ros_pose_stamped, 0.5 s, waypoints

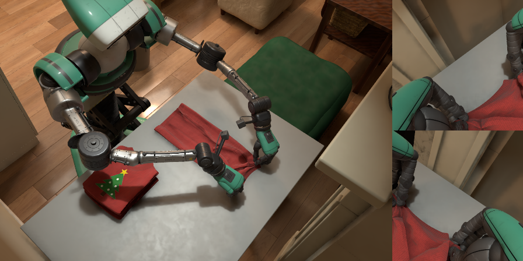R 722 -44 808, -3 22 -98, 99 10 -1, 0, tips 17 47 122, 21 58 127, 4 53 125, -12 48 122, -28 50 109. L 742 90 808, -7 -20 -98, -97 26 1, 0, tips 16 -40 125, 22 -51 126, 5 -51 126, -13 -47 122, -28 -49 110. Base. Camera 903 -598 1952, -30 47 -83, 80 60 5
right_pose: {position: {x: 0.7217, y: -0.0436, z: 0.8083}, orientation: {x: -0.668, y: -0.736, z: -0.069, w: 0.086}}
right_gripper: {position: 0.0000}
right_thumb: {thumb_x: 0.0173, thumb_y: 0.0467, thumb_z: 0.1221}
right_index: {index_x: 0.0213, index_y: 0.0581, index_z: 0.1269}
right_middle: {middle_x: 0.0038, middle_y: 0.0525, middle_z: 0.1247}
right_ring: {ring_x: -0.0123, ring_y: 0.0482, ring_z: 0.1218}
right_little: {little_x: -0.0279, little_y: 0.0503, little_z: 0.1095}
left_pose: {position: {x: 0.7417, y: 0.0904, z: 0.8079}, orientation: {x: 0.605, y: -0.789, z: 0.061, w: 0.090}}
left_gripper: {position: 0.0000}
left_thumb: {thumb_x: 0.0157, thumb_y: -0.0397, thumb_z: 0.1248}
left_index: {index_x: 0.0224, index_y: -0.0513, index_z: 0.1260}
left_middle: {middle_x: 0.0051, middle_y: -0.0506, middle_z: 0.1257}
left_ring: {ring_x: -0.0126, ring_y: -0.0470, ring_z: 0.1219}
left_little: {little_x: -0.0280, little_y: -0.0492, little_z: 0.1096}
base: {forward: 0.0000, left: 0.0000, turn_left: 0.000}

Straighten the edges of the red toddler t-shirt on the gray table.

right_pose: {position: {x: 0.7210, y: -0.0450, z: 0.8042}, orientation: {x: -0.668, y: -0.736, z: -0.066, w: 0.090}}
right_thumb: {thumb_x: 0.0173, thumb_y: 0.0566, thumb_z: 0.1180}
right_index: {index_x: 0.0198, index_y: 0.0442, index_z: 0.1225}
right_middle: {middle_x: 0.0042, middle_y: 0.0492, middle_z: 0.1228}
right_ring: {ring_x: -0.0123, ring_y: 0.0481, ring_z: 0.1218}
right_little: {little_x: -0.0279, little_y: 0.0502, little_z: 0.1095}
left_pose: {position: {x: 0.7415, y: 0.0909, z: 0.8042}, orientation: {x: 0.606, y: -0.788, z: 0.061, w: 0.089}}
left_thumb: {thumb_x: 0.0203, thumb_y: -0.0771, thumb_z: 0.1044}
left_index: {index_x: 0.0183, index_y: -0.0293, index_z: 0.1153}
left_middle: {middle_x: 0.0050, middle_y: -0.0399, middle_z: 0.1198}
left_ring: {ring_x: -0.0126, ring_y: -0.0468, ring_z: 0.1218}
left_little: {little_x: -0.0279, little_y: -0.0491, little_z: 0.1096}
